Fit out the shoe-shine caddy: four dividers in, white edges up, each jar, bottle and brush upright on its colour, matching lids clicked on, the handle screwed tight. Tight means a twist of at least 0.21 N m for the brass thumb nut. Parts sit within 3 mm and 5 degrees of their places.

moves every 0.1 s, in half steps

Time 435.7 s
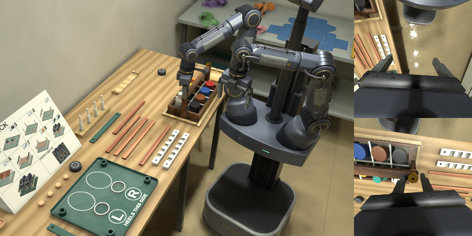C539 R524758611501600500487500401040e589666640 L568718546500600500582500443110e646672548

R503498500502446501500
R503498503500472500500
hold
hold
hold
hold
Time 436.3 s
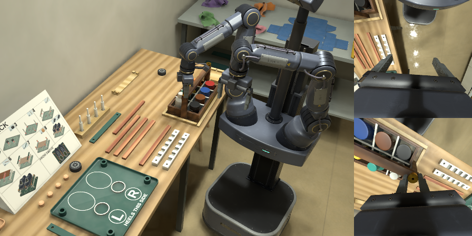C539 R524758611500600500514500401027e588667642 L568718546500600500582500443110e646672548

hold
R503498500500520500500e505498488
R503498500500542500500
R503500500500568500500
R503500500500590500500
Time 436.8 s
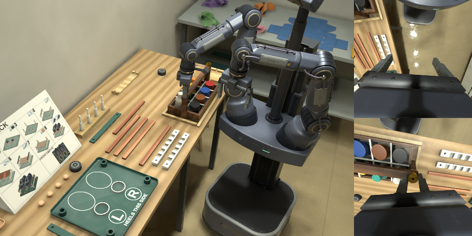C539 R524758611501600500474500403027e589666639 L568718546500600500582500443110e646672548

R503498500500600500500
R503498500500600500500e514498465
R503498500500602500500
R503498500500602500500
R503498500500602500500
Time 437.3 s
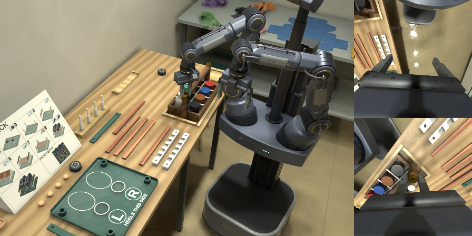C539 R524758611501600500406500466027e592666630 L568718546500600500582500443110e646672548

R503498500500604500500e514502446
R503498500500600500500
R503498500500596500513
R503498500502578501500
R502498501502552501500
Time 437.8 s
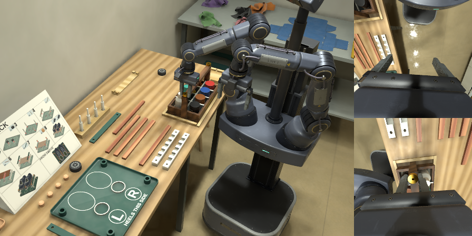C539 R524758611500600500412500547035e596667616 L568718546500600500582500443110e646672548

R502498501500508500500
R503498503500470500500
R503498503500432500500e495494540
R502500501500410500500
R502500501500402500500
